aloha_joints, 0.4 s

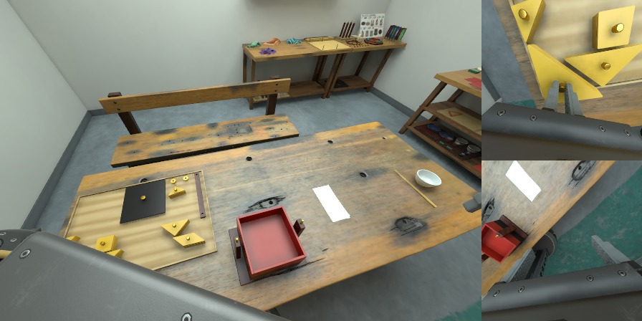R joints -25 132 20 114 -63 29 138, 432 -461 1209, 0 0 -100, 0 -100 0, 110. L joints 53 104 -128 100 -16 -1 -90, 63 669 856, 0 0 -100, 14 -99 0, 13. Torso joints 856. Base. Head 16 48. Camera 125 22 1550, 64 18 -74, 27 -96 0
[0.921, 1.811, -2.230, 1.737, -0.276, -0.016, -1.577, 0.12, -0.445, 2.299, 0.350, 1.984, -1.098, 0.501, 2.400, 1.00, 0.856, 0.000, 0.000, 0.000, 0.278, 0.837]

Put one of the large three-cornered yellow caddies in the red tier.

[0.909, 1.845, -2.001, 1.934, -0.498, -0.154, -1.531, 0.00, -0.446, 2.299, 0.349, 1.981, -1.097, 0.502, 2.398, 1.00, 0.856, 0.000, 0.000, -0.001, 0.278, 0.837]
